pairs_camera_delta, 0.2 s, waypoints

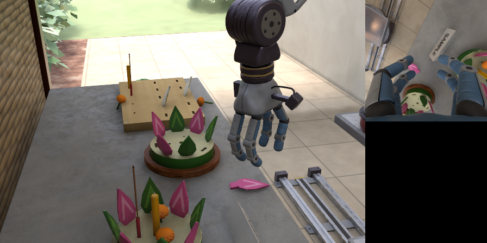R 153 55 782, 12 89 43, -72 37 -58, 50, tips 18 -33 146, 18 33 146, -18 33 147, -18 -33 147. Base. Camera 1379, -2 -90 -43

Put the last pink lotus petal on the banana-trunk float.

position x=+1 y=+3 z=+9 rotation rx=-1.9 ry=-16.7 rz=-4.2 grip=+1 thumb thumb_x=+0 thumb_y=+0 thumb_z=+0 index index_x=+0 index_y=+0 index_z=+0 middle middle_x=+0 middle_y=-1 middle_z=+0 ring ring_x=+0 ring_y=+0 ring_z=+0 | base forward=+0 left=+0 turn_left=+0.0
